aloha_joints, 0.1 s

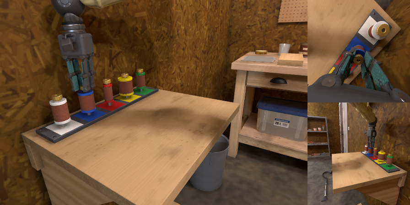R joints 114 30 48 60 -57 -77 -67, 965 -335 998, 1 0 -100, 100 -7 1, 26. Torso joints 602. Base. Camera 631 208 1165, 19 -91 -37, -98 -19 -4
[1.988, 0.516, 0.840, 1.042, -0.994, -1.344, -1.174, 0.23, 0.602, 0.000, 0.000, 0.000]

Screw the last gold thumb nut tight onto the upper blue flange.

[2.007, 0.497, 0.783, 1.040, -0.945, -1.322, -0.739, 0.15, 0.603, 0.000, 0.000, 0.000]
